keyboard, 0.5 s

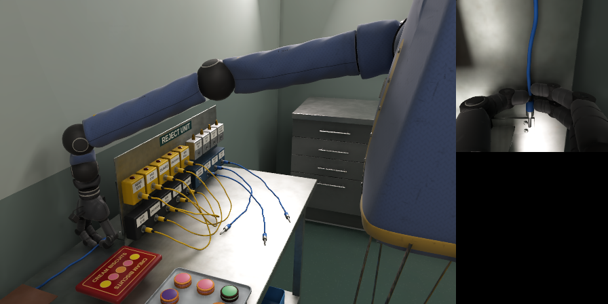R -420 687 1035, 2 100 3, -88 0 47, 4, tips 0 -16 158, 15 7 159, -15 13 159. Base. Camera 689, -1 35 94, 100 2 0

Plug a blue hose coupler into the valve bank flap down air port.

> r48 x4 thumb 0 1 0 index 0 -1 0 middle 0 -1 1
